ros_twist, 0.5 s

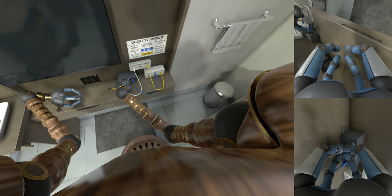R 698 35 45, 75 -6 -66, 41 -74 53, 15, tips 0 -20 180, 14 0 177, 0 15 177, -17 3 178. L 633 421 67, 18 -69 -70, -81 31 -50, 31, tips 0 26 179, 25 0 179, 0 -25 179, -26 0 179. Base. Camera 96 -13 870, 44 -12 -89, -26 -97 0

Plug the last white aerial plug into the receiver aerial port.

right_twist: {linear: {x: 0.016, y: 0.001, z: 0.001}, angular: {x: 0.00, y: 0.00, z: 0.00}}
right_gripper: {position: 0.011}
right_thumb: {thumb_x: 0.000, thumb_y: 0.000, thumb_z: 0.000}
right_index: {index_x: 0.000, index_y: 0.000, index_z: 0.000}
right_middle: {middle_x: 0.000, middle_y: 0.000, middle_z: 0.000}
right_ring: {ring_x: 0.000, ring_y: 0.000, ring_z: 0.000}
left_twist: {linear: {x: 0.000, y: 0.000, z: 0.000}, angular: {x: 0.00, y: 0.00, z: 0.00}}
left_gripper: {position: 0.032}
left_thumb: {thumb_x: 0.000, thumb_y: 0.000, thumb_z: 0.000}
left_index: {index_x: 0.000, index_y: 0.000, index_z: 0.000}
left_middle: {middle_x: 0.000, middle_y: 0.000, middle_z: 0.000}
left_ring: {ring_x: 0.000, ring_y: 0.000, ring_z: 0.000}
cmd_vel: {linear: {x: 0.000, y: 0.000}, angular: {z: 0.000}}
